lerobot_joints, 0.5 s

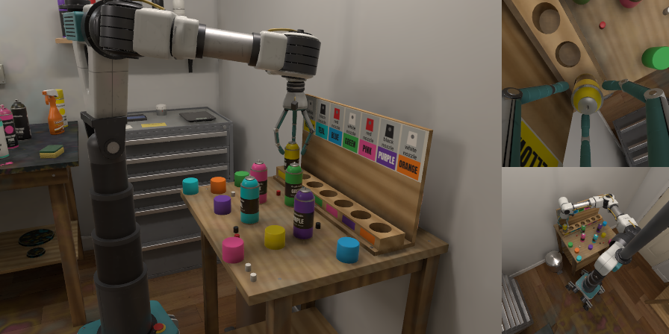R joints 81 35 -93 98 81 -83 -44, 597 -122 966, 0 0 -100, -31 95 0, 64, tips 0 -38 199, 34 19 200, -33 19 199. Torso joints 471. Base. Camera -272 -1122 1364, 54 78 -33, 82 -57 1
{"j1.pos": 81.3, "j2.pos": 34.5, "j3.pos": -93.1, "j4.pos": 98.2, "j5.pos": 81.3, "j6.pos": -83.1, "j7.pos": -43.7, "grip.pos": 36, "thumb_x.pos": 0.0, "thumb_y.pos": -38.0, "thumb_z.pos": 199.3, "index_x.pos": 33.7, "index_y.pos": 19.3, "index_z.pos": 199.9, "middle_x.pos": -32.9, "middle_y.pos": 19.2, "middle_z.pos": 199.5, "t1.pos": 471.0, "forward.pos": 0.0, "left.pos": 0.0, "turn_left.pos": 0.0}

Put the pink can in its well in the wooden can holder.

{"j1.pos": 85.7, "j2.pos": 46.1, "j3.pos": -91.7, "j4.pos": 118.1, "j5.pos": 84.7, "j6.pos": -87.2, "j7.pos": -35.9, "grip.pos": 37, "thumb_x.pos": 0.0, "thumb_y.pos": -37.7, "thumb_z.pos": 200.0, "index_x.pos": 33.6, "index_y.pos": 19.1, "index_z.pos": 199.9, "middle_x.pos": -33.0, "middle_y.pos": 20.1, "middle_z.pos": 199.4, "t1.pos": 469.9, "forward.pos": 0.1, "left.pos": 0.0, "turn_left.pos": 0.0}
